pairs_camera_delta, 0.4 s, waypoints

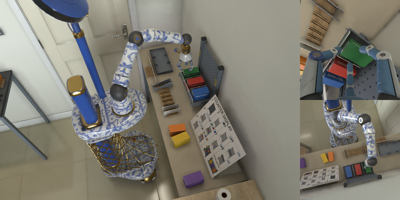R 261 -238 1667, 12 60 79, 95 -31 9, 52, tips 0 -33 147, 31 17 147, -29 17 147. Base. Camera 2217, -8 -61 -79

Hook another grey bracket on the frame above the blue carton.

position x=-43 y=-14 z=+7 rotation rx=-2.1 ry=-7.5 rz=-14.9 grip=-32 thumb thumb_x=+0 thumb_y=+14 thumb_z=+0 index index_x=-16 index_y=-9 index_z=+0 middle middle_x=+14 middle_y=-8 middle_z=+0 | base forward=+0 left=+0 turn_left=+0.0
